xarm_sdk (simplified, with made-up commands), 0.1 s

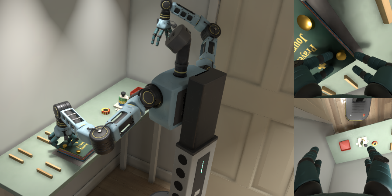R 405 -269 415, 0 0 -100, 0 100 0, 112, tips 19 -66 131, 19 66 131, -19 66 131, -19 -66 131. L 355 472 34, 8 -4 -100, 42 91 -1, 42, tips 19 30 114, 19 -28 113, -19 -29 114, -19 30 114. Base. Camera -856 1266 1104, 58 -66 -48, -72 -69 8
right.set_servo_cartesian([405.5, -269.1, 415.3, -179.9, 0.0, 179.9])
right.set_gripper_position(850)
right.move_thumb(18.6, -65.9, 131.1)
right.move_index(18.6, 65.7, 131.2)
right.move_middle(-18.6, 65.7, 131.2)
right.move_ring(-18.6, -65.7, 131.2)
left.set_servo_cartesian([354.8, 471.8, 34.2, -179.7, 5.1, 155.3])
left.set_gripper_position(317)
left.move_thumb(18.6, 30.0, 113.9)
left.move_index(18.6, -27.9, 113.0)
left.move_middle(-18.6, -29.4, 113.8)
left.move_ring(-18.6, 29.9, 114.1)
base.move(0.0, 0.0, 0.0)

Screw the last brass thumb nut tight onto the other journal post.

right.set_servo_cartesian([405.8, -269.0, 415.3, -179.9, -0.1, 179.9])
right.move_thumb(18.6, -65.8, 131.2)
left.set_servo_cartesian([354.4, 473.0, 49.6, -179.8, 5.2, 155.4])
left.set_gripper_position(369)
left.move_thumb(18.6, 29.7, 114.0)
left.move_index(18.6, -37.1, 116.8)
left.move_middle(-18.6, -29.7, 113.9)
left.move_ring(-18.6, 30.3, 114.2)
